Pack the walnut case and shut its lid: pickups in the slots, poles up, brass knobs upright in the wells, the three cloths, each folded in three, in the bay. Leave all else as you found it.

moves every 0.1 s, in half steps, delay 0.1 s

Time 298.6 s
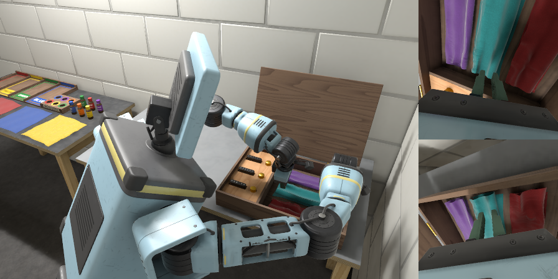C534 R612709454513596524455527415016e563653377 L570708476513596525454528415016e501640506

R509528521 L513530519
R505538512 L506538511
R503534505e499512513 L502534504
R501522498 L500524500
R500510497500500500500
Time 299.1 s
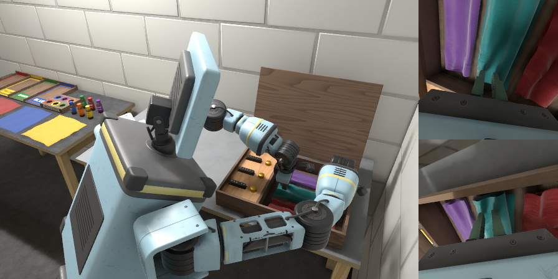C534 R613717458513596524455527415016e562656382 L572716480513596525455528415016e501645506

hold
L500500500
hold
hold
R498500499 L498500496
R497500495 L497500495
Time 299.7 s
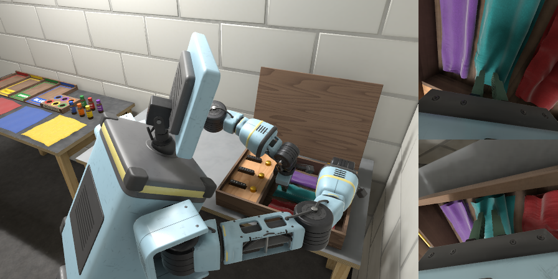C534 R613718458513596524455527415016e562656382 L572717479513596525455528415016e501645506

R497500492 L497500492
R495500490 L495500490
R492502491 L494500489
R495502490 L495500490
R497500492 L497500492
